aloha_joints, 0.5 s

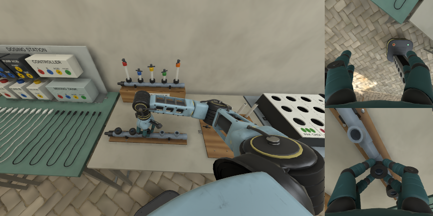R joints 53 36 -62 107 -118 101 122, 435 -122 868, 0 1 -100, -49 87 1, 13, tips 19 -14 130, 19 15 130, -19 16 130, -19 -16 130. L joints 118 95 -95 127 -77 110 -56, 328 376 1068, 0 0 -100, 0 -100 0, 112, tips 19 66 131, 19 -66 131, -19 -66 131, -19 66 131. Torso joints 689. Base. Head -29 47. Camera 122 -38 1389, 59 -34 -73, -49 -87 0
[2.068, 1.654, -1.652, 2.208, -1.349, 1.925, -0.974, 1.00, 0.019, 0.066, 0.131, 0.019, -0.066, 0.131, -0.019, -0.066, 0.131, -0.019, 0.066, 0.131, 0.917, 0.620, -1.091, 1.865, -2.052, 1.762, 2.125, 0.12, 0.019, -0.014, 0.130, 0.019, 0.015, 0.130, -0.019, 0.016, 0.130, -0.019, -0.016, 0.130, 0.689, 0.000, 0.000, 0.000, -0.513, 0.818]

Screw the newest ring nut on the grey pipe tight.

[2.068, 1.654, -1.652, 2.210, -1.348, 1.925, -0.974, 1.00, 0.019, 0.066, 0.131, 0.019, -0.066, 0.131, -0.019, -0.066, 0.131, -0.019, 0.066, 0.131, 0.916, 0.617, -1.085, 1.864, -2.054, 1.768, 2.165, 0.30, 0.018, -0.025, 0.131, 0.019, 0.025, 0.131, -0.019, 0.023, 0.131, -0.019, -0.024, 0.131, 0.689, 0.000, 0.000, 0.000, -0.511, 0.818]
